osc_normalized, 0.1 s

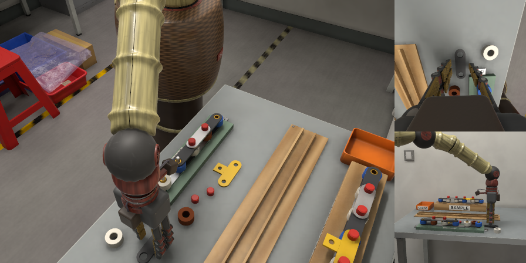R 307 -755 812, 0 1 -100, -98 19 1, 48. Base. Camera 531 -1027 1481, -27 64 -72, 93 37 -1

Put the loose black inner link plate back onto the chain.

[0.001, 0.001, -0.011, -0.005, -0.002, 0.000, 0.27, 0.000, 0.000, 0.000]
